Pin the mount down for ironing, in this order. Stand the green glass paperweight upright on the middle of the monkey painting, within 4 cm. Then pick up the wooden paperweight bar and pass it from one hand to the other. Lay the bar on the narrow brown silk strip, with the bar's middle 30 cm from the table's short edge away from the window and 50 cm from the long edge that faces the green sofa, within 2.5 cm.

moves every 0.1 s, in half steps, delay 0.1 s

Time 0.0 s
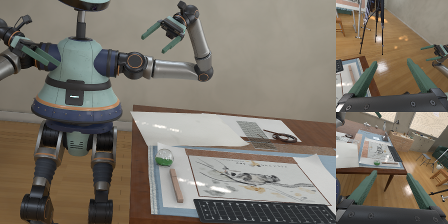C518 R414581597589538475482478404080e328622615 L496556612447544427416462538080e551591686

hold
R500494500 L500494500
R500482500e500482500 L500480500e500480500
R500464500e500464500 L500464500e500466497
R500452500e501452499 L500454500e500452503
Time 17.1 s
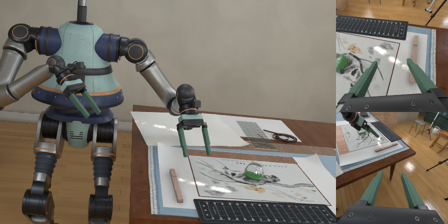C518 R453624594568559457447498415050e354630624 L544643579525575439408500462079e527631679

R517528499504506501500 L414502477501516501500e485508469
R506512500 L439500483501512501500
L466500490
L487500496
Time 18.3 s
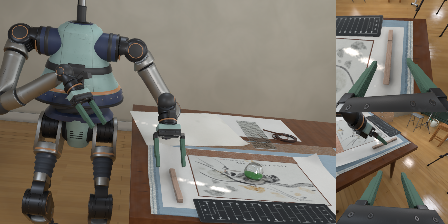C518 R457631594565562455443500418050e358632626 L525655571517577438404500474079e521635674

L483534489500498500500
L464518488500494500500
L451504484500492500500e485506478
L444500483500492500500e525478471
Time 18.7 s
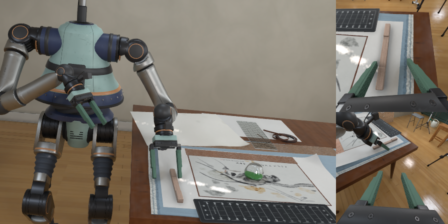C518 R457631594565562455443500418050e358632626 L522663569518577439404500472079e517638674

L444498480500490500500e553450459
L447502478500488500500e551442446
R500500500 L450502472500488500500e532448434
L455502469501488501500e512458432
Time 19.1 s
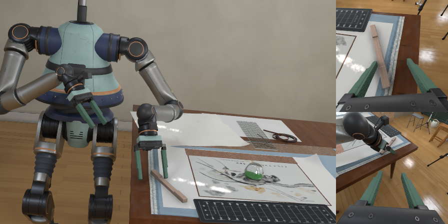C518 R457630594565562455443500418050e358632626 L510663564523576440406500465079e525630664

L459500467500490503500e497468436
L467498471499492501500e490478449
L478482491500494500500e495486470
L488464510500500500500
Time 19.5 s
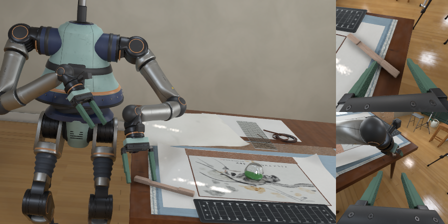C518 R457631594565562455443500418050e358632626 L501663558528576442410500457079e525623651

L494446524500510500500
L499438530499520499497
L505446527497528497500
L511458524497534494497
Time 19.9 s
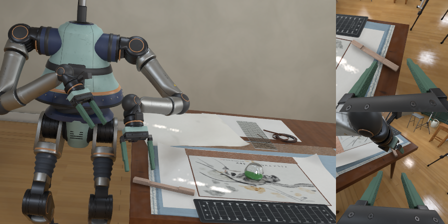C518 R457630594565562455443500418050e358632626 L500652561525576440407500462076e529619652

L513464521497536494500
L515462522496538496500
L513462524496538496500
R503500497 L513462524494536495496
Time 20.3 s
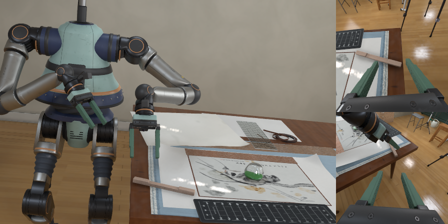C518 R457631594565562455443500418050e358632626 L502643566511573433401503488073e540609662

R512504490 L512462522494536495500
R528510479499500499500 L511464524497536494500
R546516466 L512464525497538494500
R559520454497498497500 L514464526497538494495
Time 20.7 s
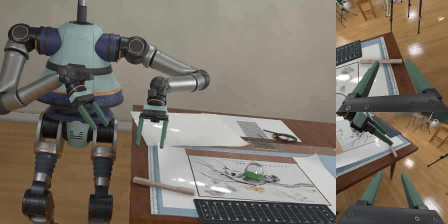C518 R460632592565561455443500418050e360632625 L505635572495571429401508515069e548596673

R569524447 L514464526497536497500
R573526443498500496500 L512464525497536497500
R575526444497500494500 L512464525496538496500
R575526444496498496500 L512464525496538496496
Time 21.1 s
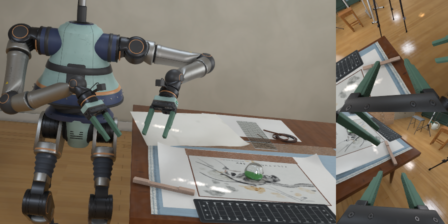C518 R475637581566560455444500417050e371629623 L508627577478569431409512541064e551580683

R569524447496498496500 L512466525496534496500
R562522454e549462483 L511468524496532496500
R546516466498500496500e530458476 L508476518497526497500
R529508475e519466480 L505482513499518499500
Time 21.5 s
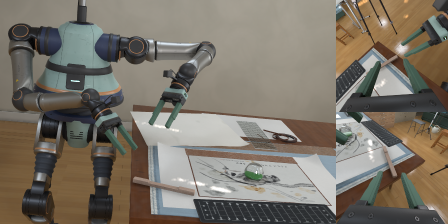C518 R490642570568557454445500417050e383623621 L511619583464568436423517561060e551569689

R512504487e510482490
hold
R500500500 L500502500500502500500
hold
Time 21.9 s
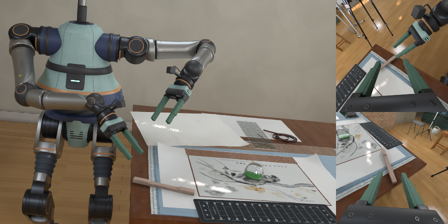C518 R494643566569556454445500417050e385618618 L511617584459568439428518567060e550568690

hold
R508518491499494499497
R512532484497490497500
R510524487e503488491
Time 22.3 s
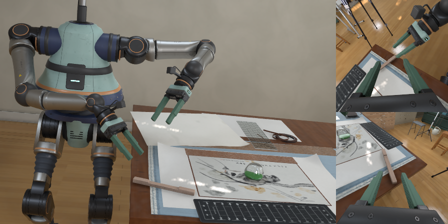C518 R494644566570555455446500416049e386618618 L512617584459568439429518568060e550568690

Re495482485
R500502500500498500500e494480483
R508522491500492497500e505482491
R519550480498486496500
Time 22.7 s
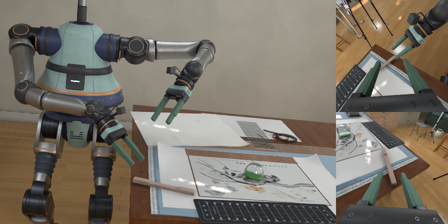C518 R496647564572554457449500414047e386615616 L512617584459568439429518568060e550568690

R522554477497486494497 L500500500
R516544483
R511534488
R510532495
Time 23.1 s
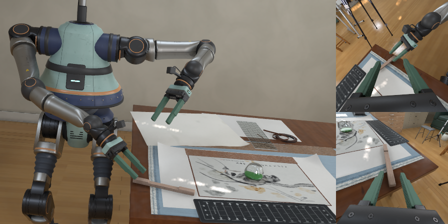C518 R500658560577551462456500410044e393612617 L511617584459568439429518568060e550568690

R506522497
hold
hold
R501500501499500501460
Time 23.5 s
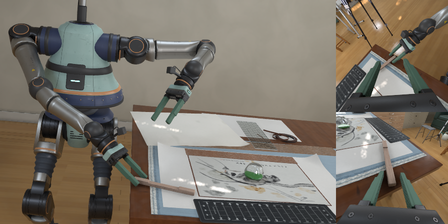C518 R501662559577551463456500410044e398611620 L511617584459568439429518568060e550568690

R501500501499500501460
R500500500500500500460
R500500500500500500466
hold
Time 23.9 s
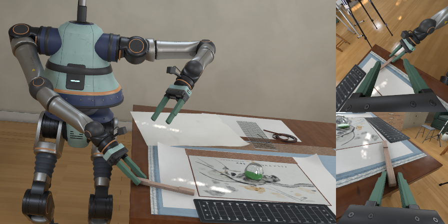C518 R501662559577552462456499410026e398611620 L511617584459568439429518568060e550568690

R500500500
hold
hold
R500482500
R499460501500498500500e474484475
